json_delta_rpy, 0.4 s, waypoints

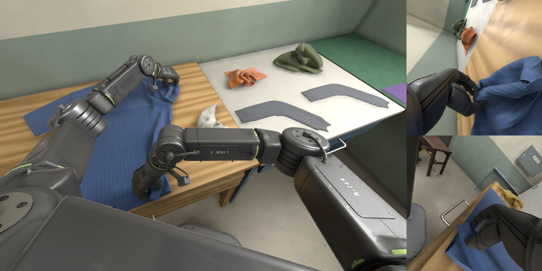R 218 202 160, 0 0 -100, -67 75 0, 24, tips 13 22 105, 18 59 106, 3 57 105, -11 57 103, -24 59 92. L 707 329 164, 34 23 -91, -66 75 -6, 23, tips 13 -22 104, 18 -57 105, 4 -57 105, -10 -57 102, -23 -59 92. Base. Head 14 54. Camera 124 20 640, 56 14 -82, 25 -97 0

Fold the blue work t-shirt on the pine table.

{"right": {"position": {"x": -0.2, "y": 0.5, "z": 0.8}, "grip": 0.08, "thumb": {"thumb_x": 0.0, "thumb_y": 9.6, "thumb_z": 0.1}, "index": {"index_x": 0.0, "index_y": -9.8, "index_z": 0.2}, "middle": {"middle_x": 0.0, "middle_y": -8.4, "middle_z": 0.0}, "ring": {"ring_x": 0.0, "ring_y": -10.0, "ring_z": 0.0}, "little": {"little_x": 0.4, "little_y": -8.4, "little_z": 0.0}}, "left": {"position": {"x": -0.1, "y": 0.4, "z": 0.1}, "grip": 0.13, "thumb": {"thumb_x": 0.1, "thumb_y": -5.3, "thumb_z": 0.0}, "index": {"index_x": 0.0, "index_y": 6.6, "index_z": 0.0}, "middle": {"middle_x": 0.0, "middle_y": 8.2, "middle_z": 0.0}, "ring": {"ring_x": 0.0, "ring_y": 8.4, "ring_z": 0.0}, "little": {"little_x": -0.1, "little_y": 8.2, "little_z": 0.0}}, "base": {"forward": 0.4, "left": 0.1, "turn_left": 0.0}}
